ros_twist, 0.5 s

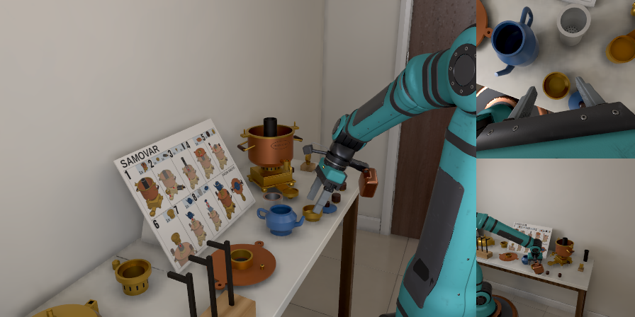R 423 -198 52, 31 28 -91, 67 -74 0, 76. Camera -110 721 564, 63 -70 -33, -76 -65 -4

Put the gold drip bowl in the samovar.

twist: {linear: {x: 0.000, y: -0.002, z: -0.033}, angular: {x: 0.00, y: 0.00, z: 0.00}}
gripper: {position: 0.076}
